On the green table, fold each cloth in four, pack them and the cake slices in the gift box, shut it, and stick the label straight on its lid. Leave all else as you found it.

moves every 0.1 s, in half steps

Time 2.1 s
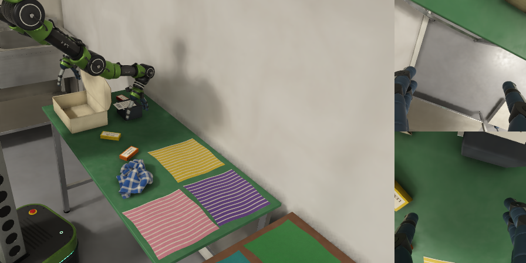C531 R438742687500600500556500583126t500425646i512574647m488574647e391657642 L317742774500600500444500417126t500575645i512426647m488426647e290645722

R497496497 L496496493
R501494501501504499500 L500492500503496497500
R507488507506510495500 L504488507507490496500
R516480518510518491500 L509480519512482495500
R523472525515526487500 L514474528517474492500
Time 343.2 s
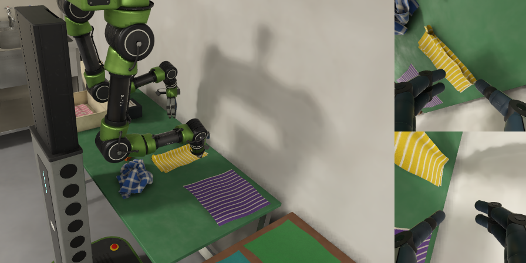C531 R528724594527544585512410543045t500468646i512530647m488530647e443676508 L489724656512591461517537592045t500532645i512470647m488469646e406676615

R501494499495458474500 L492494488504516496500
R501494499495458474500 L494494487506516497500
R501494499495458474500 L495496486506516497500
R501496499494460476500 L496496484506516497500
R501496499494460476500 L496496484504516496500
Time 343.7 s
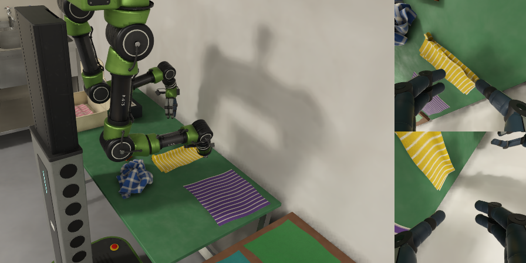C531 R529723594506545589479413545045t500468646i512530647m488530647e446677511 L488723653509593464530532590045t500532645i512470647m488469646e404676613

R500498500494460476500 L498498486504514496500
R500498500493458474500 L498498486506514497500
R499498501491460473500 L498498486506514497500
R500496503491460473500 L499498484506514497500
R496498504491460473500 L501498483507514496500
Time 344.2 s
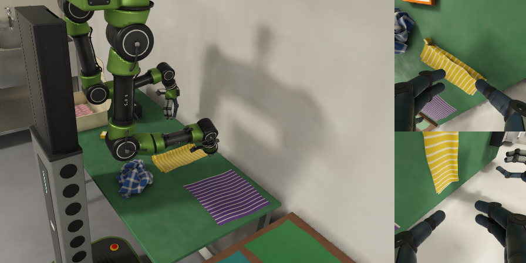C531 R528723594488550586450422538045t500468646i512530647m488530647e450677513 L488723650507594467540528587045t500532645i512470647m488469646e402677611

R497496506491460473500 L501498483507516496500
R495498507490460474500 L501498483507516496500
R495498507490460474500 L502498485506516497500
R494498508490460474500 L504500483506514497500
R494496508488462473500 L502500482506514497500
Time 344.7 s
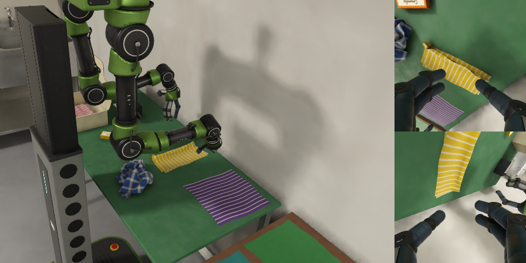C531 R528723595474559576427437525045t500468646i512530647m488530647e453677515 L489723647506595471550523584045t500532645i512470647m488469646e400677610

R491496508488462473500 L501500480509514498500
R488496508487462471500 L502500479509514498500
R485498508487462471500 L502500479509514498500
R484498509486462472500 L502498479507514496500
R484498509486462472500 L502500479507514496500
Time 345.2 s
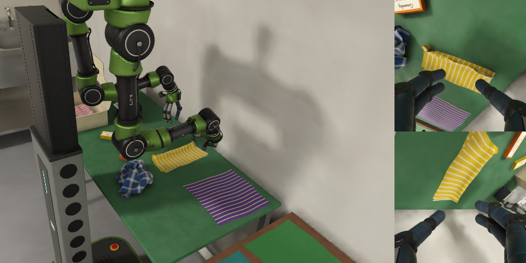C531 R525723597468572562411455507045t500468646i512530647m488530647e455677516 L489723643505597476559517579045t500532645i512470647m488469646e398677608

R483498511486462472500 L504500480507514496500
R481498509486462472500 L504502480507514499500
R480498510486464472500 L505500479509514498500
R478500512486464472500 L505502479509514498500
R477500513483464472500 L505502479509514498500
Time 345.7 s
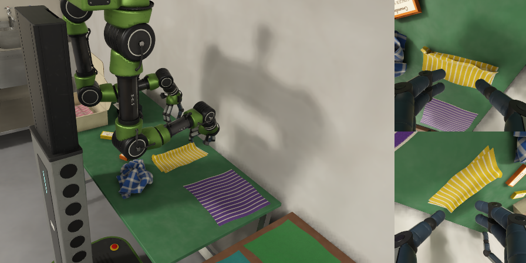C531 R522723599470584544405474485045t500468646i512530647m488530647e456677516 L491723639504598481567511573045t500532645i512470647m488469646e396677607

R475500514483464472500 L505502482507514496500
R477500516483464472500 L505500482507514496500
R477500516483464472500 L505500482509514498500
R477500516483464472500 L505500482509514498500
R475498514480464472500 L504500480509514498500
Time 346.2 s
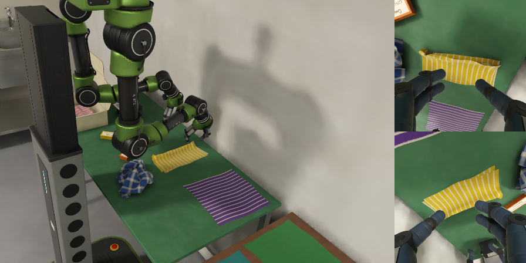C531 R517724602479594525408490462045t500468646i512530647m488530647e456677516 L492724635504599487574506567045t500532645i512470647m488469646e394677606

R475498514480466472500 L504500478509512498500
R477498513480466472500 L505500476510512496500
R481498512484472477500 L504500480509510498500
R485498508487478482500 L502498485506508497500
hold
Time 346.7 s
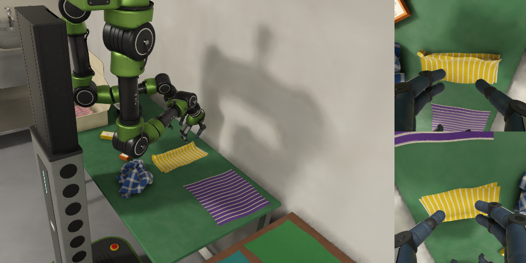C531 R514724604493599509418499443045t500468646i512530647m488530647e457677517 L493724631505600493580500560045t500532645i512470647m488469646e393677606

R496500501496494496500
hold
L499500499
hold
hold
R494508503 L499508499t500499500m500501500
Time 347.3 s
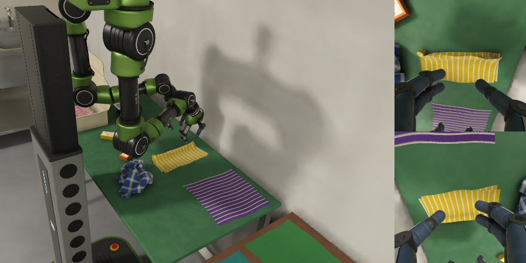C531 R513724605495600507419500441045t500468646i512530647m488530647e457677517 L494724631505600493580500560045t500532645i512470647m488469646e393677606

R491518508501498501500 L499520499
R487534515 L499536499
R485546522503496500500 L500546497499498499500
R482554525 L499556496
R482556525503496500500 L500558494497498497500
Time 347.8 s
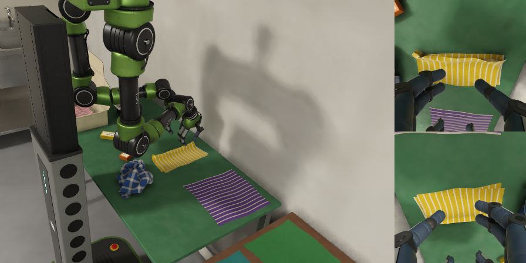C531 R511732608494600508420500439045t500468646i512530647m488530647e457677518 L494731631506600492580500560044t500531645i512470647m488470647e392677606

R484558520 L500560494499498499500
R486560518503496503500 L500562494499496499500
R488562514 L502562493499496499500
R491564511501496501500 L503564492499496499500
R492564510 L505564490
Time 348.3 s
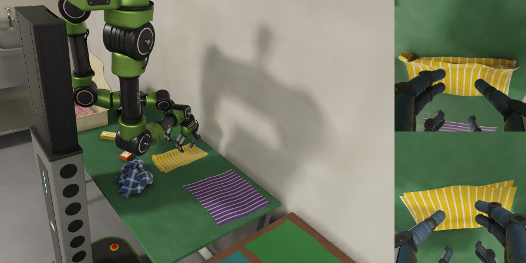C531 R508745612492599508422499437045t500468646i512530647m488530647e458677521 L494745630506599491578500562044t500531645i512470647m488470647e393677606

R495564507501496499500 L503564489501496499500
R496564504501496499500 L500564492
R496564501 L499562496500496500500
R497554500 L497554497
R497542500 L499542499
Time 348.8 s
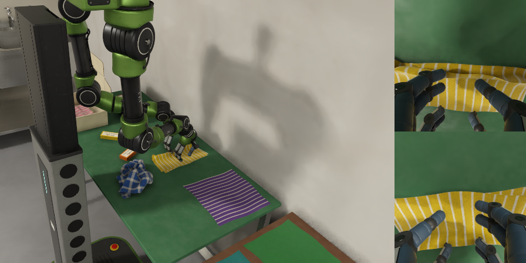C531 R508758613493599509423500436045t500468646i512530647m488530647e460677524 L495758628507599491577501564044t500531645i512470647m488470647e397677606

R499524499 L499524499
hold
hold
hold
L499500499
R499502499 L499502499
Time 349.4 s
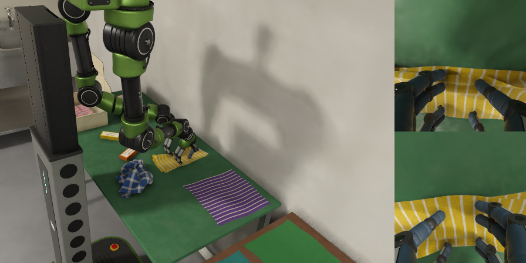C531 R508762613493599509423500436045t500468646i512530647m488530647e461677525 L495762628507599491577500564044t500531645i512470647m488470647e398677607

R499504499 L499504499
R497504500 L499506499
R497504500 L499506499
R497506500 L499506499
L499506499
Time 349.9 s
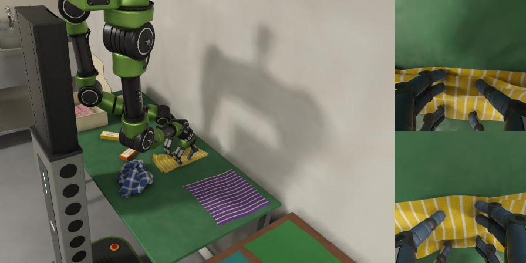C531 R507762613493599509423500436045t500468646i512530646m488530647e461677525 L495763628507599491577500564044t500531645i512470646m488470647e398677607

R500504500t500501499
R500502500 Li500500501
hold
Lt500501500
R499502499
hold
Ri500499501 Lt500501501
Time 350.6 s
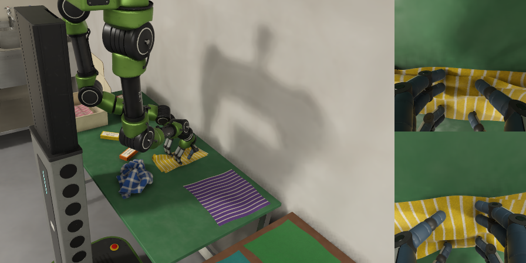C531 R508762613493599509423500436044t500469645i512530646m488530647e461677525 L495763628506599491577501564044t500531645i512470646m488470647e399677607

Li500500502
Rt500504500i500495500m500495500 L499504499t500496500i500504501m500505500
Ri500495500 Lt500495500
Rt500504500i500495500m500495500 Lt500494500i500505500m500505500
Rt500504500i500496500m500495500 Lt500495500i500505500m500505500
Rt500504500i500496500m500495500 L497504500t500495500i500505500m500505500
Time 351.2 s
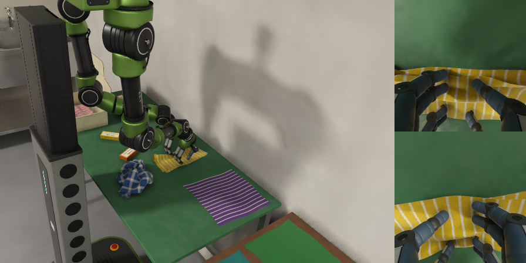C531 R508762613493599509423500436034t500474645i512526646m488525647e461677525 L495762628507599491577501564034t500526646i512473646m488476646e399677607

Rt500504500i500496500m500495500 Lt500495500i500505500m500505500
Rt500504500i500496500m500495500 Lt500495500m500505500
Rt500504500m500495500 Lt500495500i500504500m500505500
R499504499t500504501i500496501m500495500 Lt500495500i500504500m500505500
Rt500504501m500495500 Lt500495500i500504500m500505500
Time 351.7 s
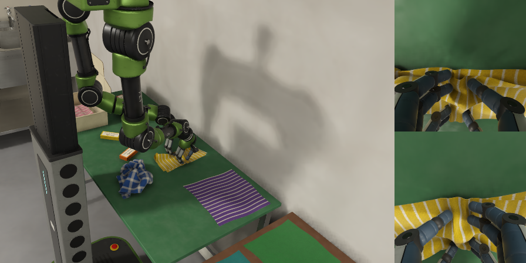C531 R508762613493599509423500436021t500480646i512520646m488517647e461677525 L495762628507599491577500564021t500519646i512479646m488483647e398677607

Rt500504500i500497501m500495500 Lt500494500i500504500m500505500
Rt500506500i500496501m500495500 Lt500494500i500504501m500505500
R499504499t500506500i500496500m500495500 L497506500t500499500i500504501m500506500
Rt500505500i500496500m500495500 L497506500500500500500i500505500m500506500
Rt500506500i500496500m500495500 Li500505500m500506500
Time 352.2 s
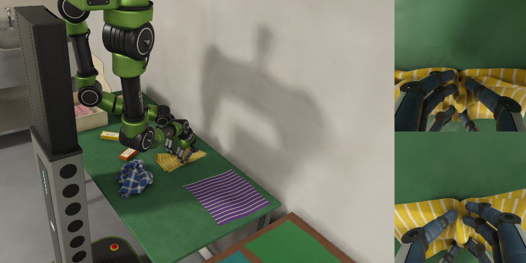C531 R508762614493599509423500436009t500487646i512516646m488510647e461677525 L495762628507599491577500564012t500516646i512485646m488489647e398677607

Rt500506500i500496501m500495500 Li500505500m500506500
Rt500506500i500496501m500495500 Li500504500m500505500
Rt500506500i500496501m500494500 Li500504500m500505500
Rt500506499i500495500m500494499 L497504500i500504501m500505500
Rt500502499i500495500m500493499 Li500504501m500505500
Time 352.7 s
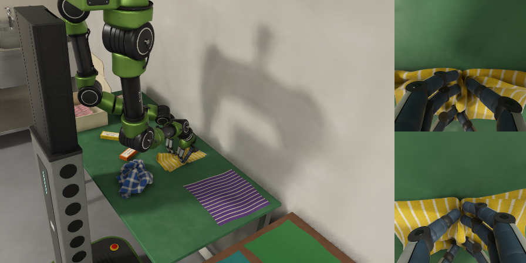C531 R508762614493599509423500436000t500492647i512511647m488506648e461677525 L495762628507599491577500564007t500517646i512490647m488496647e398677607

Ri500494500m500496499 Li500505500m500505500
Rt500504498i500498499m500496498 L499506499i500506500
Rt500516493i500491496m500488494 Lt500499499
R499504499t500526486i500484491m500480489 Li500506500
Rt500532480i500478488m500475485 L497504500t500497499i500501499m500502499
